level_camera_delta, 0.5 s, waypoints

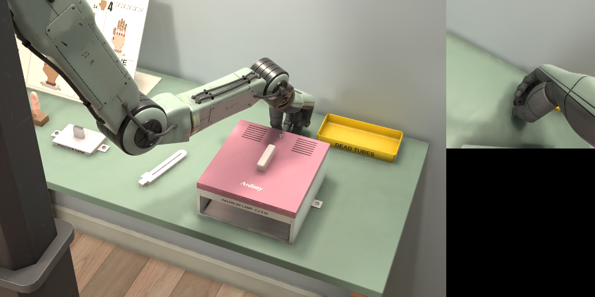R 165 997 1262, 0 100 0, 62 0 78, 23, tips 19 33 149, 31 74 149, 8 77 150, -13 51 67. Base. Camera 1017, 1 64 77, 100 -1 0

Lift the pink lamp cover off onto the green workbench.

R496386490500548500509t500497500i500507500m500506500r500497512 B500500500
